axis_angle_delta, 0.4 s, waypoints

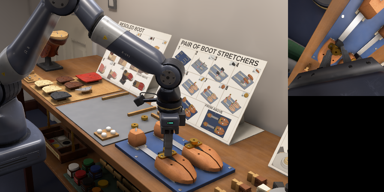R 384 -415 66, 1 0 -100, 62 78 0, 33. Base. Camera -248 -1079 577, 59 72 -36, 78 -63 2

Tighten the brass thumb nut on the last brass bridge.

position: 0.0 0.0 0.0; rotation: 0.00 0.00 1.00 29.6
